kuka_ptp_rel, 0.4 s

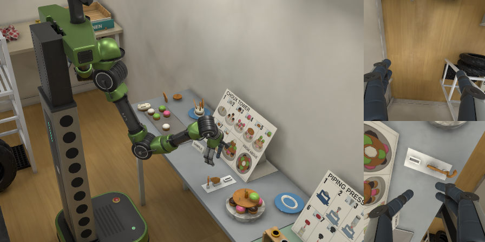R joints 48 17 111 40 -108 127, 439 -518 122, 0 0 -100, -91 -42 0, 44, tips 0 -31 145, 12 30 147, -12 30 146. L joints 72 31 76 -42 -114 -88, 181 759 57, 0 0 -100, -100 0 0, 126, tips 0 75 145, 12 -74 147, -12 -74 147. Torso joints 575. Base. Camera -483 -1918 1444, 39 73 -55, 88 -48 -1

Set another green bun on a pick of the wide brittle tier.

R: PTP_REL {A1 -10.04, A2 -8.42, A3 10.29, A4 -1.42, A5 0.35, A6 2.98}
R: GRIP(44.0)
